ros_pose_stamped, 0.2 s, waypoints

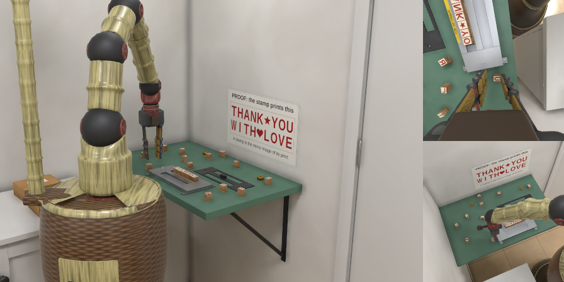R 593 -39 75, -1 -1 -100, -53 85 -1, 34. Camera -1448 -416 723, 96 7 -28, 7 -100 1
pose: {position: {x: 0.5926, y: -0.0388, z: 0.0745}, orientation: {x: 0.273, y: -0.962, z: 0.004, w: 0.005}}
gripper: {position: 0.0341}

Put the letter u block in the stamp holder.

pose: {position: {x: 0.5992, y: -0.0236, z: 0.0672}, orientation: {x: 0.263, y: -0.965, z: 0.001, w: 0.000}}
